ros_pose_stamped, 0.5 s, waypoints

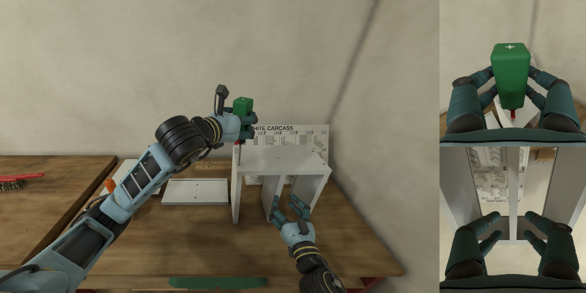R 528 -59 189, 94 35 2, -35 94 -1, 38, tips 19 -27 131, 19 27 131, -19 27 131, -19 -27 131. L 552 100 443, 93 -32 -16, -33 -95 -2, 34, tips 20 22 129, 19 -29 131, -19 -27 131, -19 23 129. Base. Head 18 33. Camera 132 27 629, 80 27 -55, 32 -95 0
right_pose: {position: {x: 0.5275, y: -0.0591, z: 0.1887}, orientation: {x: -0.129, y: 0.689, z: 0.123, w: 0.703}}
right_gripper: {position: 0.0379}
right_thumb: {thumb_x: 0.0185, thumb_y: -0.0271, thumb_z: 0.1308}
right_index: {index_x: 0.0186, index_y: 0.0270, index_z: 0.1308}
right_middle: {middle_x: -0.0186, middle_y: 0.0269, middle_z: 0.1308}
right_ring: {ring_x: -0.0186, ring_y: -0.0271, ring_z: 0.1308}
left_pose: {position: {x: 0.5520, y: 0.0998, z: 0.4430}, orientation: {x: 0.751, y: -0.132, z: 0.639, w: 0.100}}
left_gripper: {position: 0.0344}
left_thumb: {thumb_x: 0.0200, thumb_y: 0.0220, thumb_z: 0.1286}
left_index: {index_x: 0.0186, index_y: -0.0286, index_z: 0.1309}
left_middle: {middle_x: -0.0186, middle_y: -0.0273, middle_z: 0.1306}
left_ring: {ring_x: -0.0186, ring_y: 0.0233, ring_z: 0.1294}
base: {forward: 0.0000, left: 0.0000, turn_left: 0.000}
head: {pan: 0.322, tilt: 0.579}

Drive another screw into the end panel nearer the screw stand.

right_pose: {position: {x: 0.5296, y: -0.0586, z: 0.1875}, orientation: {x: -0.129, y: 0.690, z: 0.123, w: 0.701}}
right_gripper: {position: 0.0377}
right_thumb: {thumb_x: 0.0185, thumb_y: -0.0278, thumb_z: 0.1310}
right_index: {index_x: 0.0186, index_y: 0.0271, index_z: 0.1307}
right_middle: {middle_x: -0.0186, middle_y: 0.0278, middle_z: 0.1306}
right_ring: {ring_x: -0.0186, ring_y: -0.0280, ring_z: 0.1309}
left_pose: {position: {x: 0.5553, y: 0.0992, z: 0.4273}, orientation: {x: 0.754, y: -0.143, z: 0.632, w: 0.107}}
left_gripper: {position: 0.0195}
left_thumb: {thumb_x: 0.0187, thumb_y: -0.0168, thumb_z: 0.1049}
left_index: {index_x: 0.0166, index_y: 0.0299, index_z: 0.0844}
left_middle: {middle_x: -0.0186, middle_y: 0.0303, middle_z: 0.0827}
left_ring: {ring_x: -0.0196, ring_y: -0.0291, ring_z: 0.0853}
base: {forward: -0.0001, left: -0.0001, turn_left: 0.000}
